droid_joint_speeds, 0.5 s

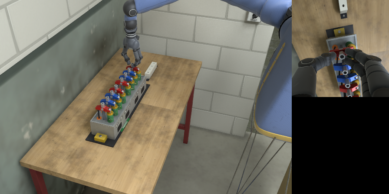R joints 98 35 -117 72 -71 13 -40, 924 -353 206, -1 0 -100, -98 21 1, 23, tips 0 -23 176, 15 22 178, -15 22 178. Torso joints 896. Base. Camera 251 1156 1162, 29 -75 -60, -93 -36 0

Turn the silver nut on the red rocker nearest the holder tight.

[0.06, 0.13, -0.03, 0.28, 0.02, -0.07, 0.13, 0.85, 0.000, 0.000, 0.000, 0.000, 0.000, 0.000, 0.000, 0.000, 0.000, -0.006, 0.000, 0.000, 0.000]
